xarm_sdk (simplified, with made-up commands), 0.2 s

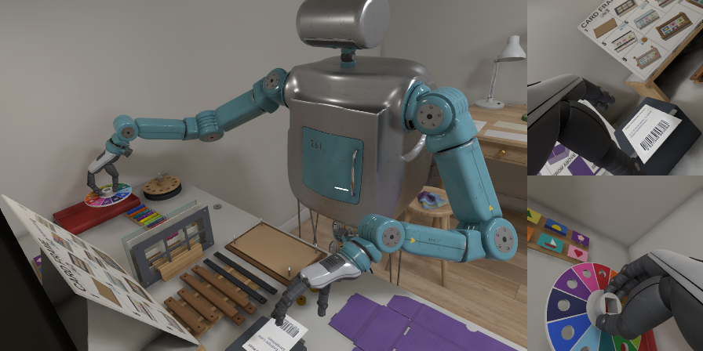R 552 -590 972, 1 -1 -100, 87 -49 1, 27, tips 15 26 124, 24 67 125, 7 68 125. L 497 198 947, 46 -12 -88, -85 23 -48, 96, tips 15 12 123, 21 -106 124, 4 -106 125. Base. Camera 849 511 1496, -60 -66 -46, -71 70 -8
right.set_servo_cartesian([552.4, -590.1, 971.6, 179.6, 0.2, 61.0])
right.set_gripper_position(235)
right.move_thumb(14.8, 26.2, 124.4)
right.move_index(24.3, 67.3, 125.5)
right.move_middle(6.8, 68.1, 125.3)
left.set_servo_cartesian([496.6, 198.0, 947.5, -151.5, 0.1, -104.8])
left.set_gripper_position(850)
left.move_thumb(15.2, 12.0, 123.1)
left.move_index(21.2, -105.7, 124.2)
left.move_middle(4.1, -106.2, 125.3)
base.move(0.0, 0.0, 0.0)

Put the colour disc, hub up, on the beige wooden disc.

right.set_servo_cartesian([497.3, -615.6, 989.6, 180.1, 0.2, 60.5])
right.set_gripper_position(106)
right.move_thumb(17.0, 52.2, 115.4)
right.move_index(22.0, 53.0, 121.4)
right.move_middle(5.9, 55.5, 121.0)
left.set_servo_cartesian([496.2, 197.8, 947.7, -151.5, 0.2, -104.8])
base.move(-0.2, -0.1, 0.0)
